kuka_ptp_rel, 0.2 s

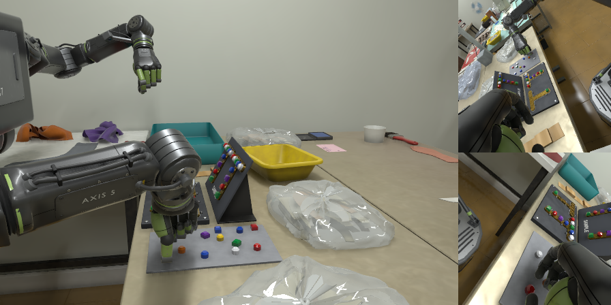R joints 30 53 -36 100 92 -77 -64, 406 -237 774, 1 0 -100, 1 100 0, 11, tips 17 29 106, 17 66 108, 6 44 74, -9 40 66, -22 39 59. L joints 32 83 -12 111 121 -89 -51, 342 337 998, 0 0 -100, -17 99 0, 17, tips 17 -25 106, 17 -70 108, 6 -44 74, -10 -40 66, -21 -39 59. Torso joints 361. Base. Camera 420 -847 1098, 15 96 -23, 99 -15 0

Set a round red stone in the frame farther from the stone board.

R: PTP_REL {A1 -0.63, A2 -0.36, A3 -0.26, A4 -0.80, A5 -0.41, A6 0.65, A7 -0.94}
R: GRIP(11.0)
L: GRIP(17.4)
